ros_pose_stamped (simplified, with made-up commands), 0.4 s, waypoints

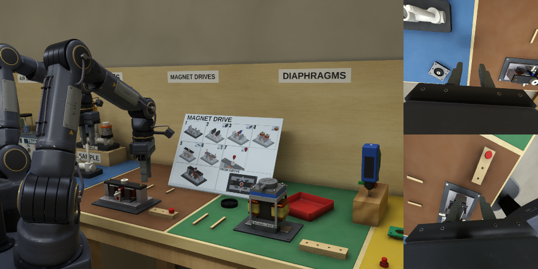R 428 3 121, 0 1 -100, -70 -72 -1, 39. L 402 400 182, 0 0 -100, 35 -94 0, 35. Base. Camera -184 -1082 499, 60 77 -20, 78 -62 -4
right_pose: {position: {x: 0.4282, y: 0.0028, z: 0.1208}, orientation: {x: -0.927, y: 0.375, z: 0.002, w: 0.005}}
right_gripper: {position: 0.0387}
left_pose: {position: {x: 0.4021, y: 0.3997, z: 0.1821}, orientation: {x: 0.984, y: 0.176, z: 0.001, w: 0.000}}
left_gripper: {position: 0.0349}
base: {forward: 0.0000, left: 0.0000, turn_left: 0.000}

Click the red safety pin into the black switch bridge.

right_pose: {position: {x: 0.4492, y: -0.0815, z: 0.1123}, orientation: {x: -0.996, y: 0.089, z: 0.002, w: 0.001}}
right_gripper: {position: 0.0432}
left_pose: {position: {x: 0.4021, y: 0.3995, z: 0.1822}, orientation: {x: 0.984, y: 0.176, z: 0.001, w: 0.000}}
